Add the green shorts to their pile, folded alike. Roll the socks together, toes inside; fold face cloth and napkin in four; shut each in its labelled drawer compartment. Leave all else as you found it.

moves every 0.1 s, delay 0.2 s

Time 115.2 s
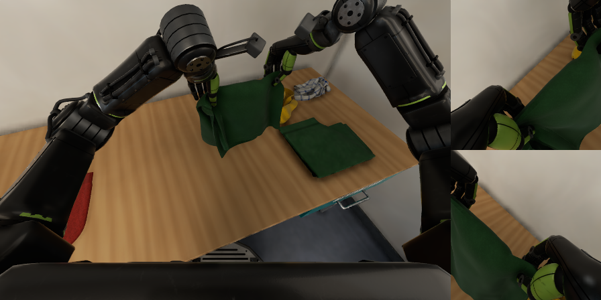C554 R535568362491600497443497582003t518543622i522561626m505560625r487555622l473556609e603558301 L493570347508600503511502401004t516460623i520441626m503442625r487446623l472446609e426562313 E500554

hold
hold
hold
hold
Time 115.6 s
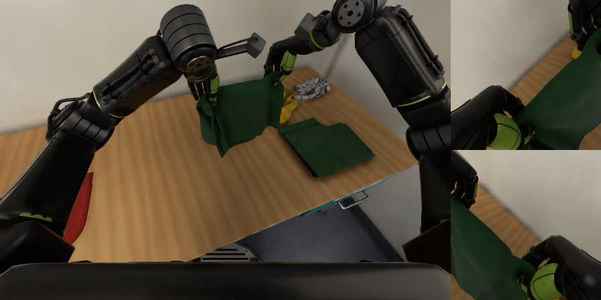C554 R535568362491600497443497582003t518543622i522561626m505560625r487555622l473556609e603558301 L493570347508600503511502401004t516460623i520441626m503442625r487446623l472446609e426562313 E500554

hold
hold
hold
hold
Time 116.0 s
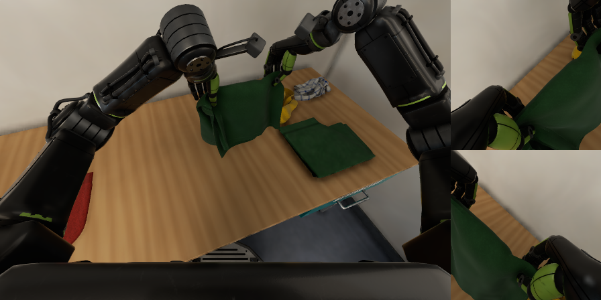C554 R535568362491600497443497582003t518543622i522561626m505560625r487555622l473556609e603558301 L493570347508600503511502401004t516460623i520441626m503442625r487446623l472446609e426562313 E500554

hold
hold
hold
hold
